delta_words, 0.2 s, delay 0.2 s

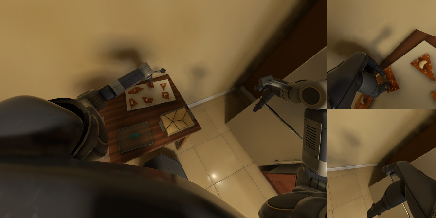R 400 383 274, 3 100 8, 40 -8 91, 96, tips 15 -12 123, 21 106 124, 4 106 125, -13 107 122, -28 104 102. L -104 612 581, 0 100 0, 20 0 -98, 8, tips 15 -29 124, 16 -60 125, 6 -44 67, -10 -41 60, -21 -41 54. Base. Head 20 60. Camera 799, 0 87 50, 100 0 0

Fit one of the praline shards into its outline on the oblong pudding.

R right 0 L up 7 tipaway 0 close 8t501495499i501505499m500500500r500500500l500501500 B500500500 E500500
